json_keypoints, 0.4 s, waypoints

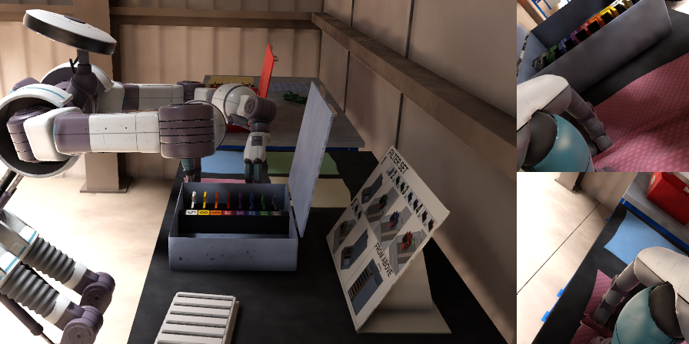R 460 84 869, 0 0 -100, 0 100 0, 15, tips 22 42 151, 30 77 153, 6 78 153. L 651 75 870, 0 -1 -100, 1 100 -1, 21, tips 22 -39 152, 30 -79 154, 6 -82 154. Base. Camera 593 -1654 1535, 4 94 -34, 100 -3 3
{"right": {"points": [459.8, 84.1, 988.9, 460.2, 66.3, 869.0, 460.2, 101.7, 868.9], "thumb": [21.7, 41.7, 151.3], "index": [29.5, 77.2, 153.0], "middle": [5.9, 77.8, 153.3]}, "left": {"points": [651.6, 76.4, 989.6, 651.5, 95.6, 869.4, 650.9, 55.1, 869.8], "thumb": [21.8, -39.5, 152.0], "index": [29.7, -79.3, 153.9], "middle": [5.9, -81.6, 154.1]}, "base": [0.0, 0.0, 0.000]}

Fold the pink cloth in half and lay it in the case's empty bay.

{"right": {"points": [459.8, 84.5, 986.5, 459.9, 54.1, 866.7, 459.8, 113.9, 866.4], "thumb": [21.4, 26.7, 154.1], "index": [29.5, 88.3, 155.6], "middle": [6.0, 87.0, 154.5]}, "left": {"points": [652.8, 77.3, 985.8, 652.3, 105.8, 865.7, 651.5, 48.4, 865.9], "thumb": [21.5, -27.2, 153.4], "index": [29.7, -85.3, 154.9], "middle": [5.8, -85.3, 154.2]}}
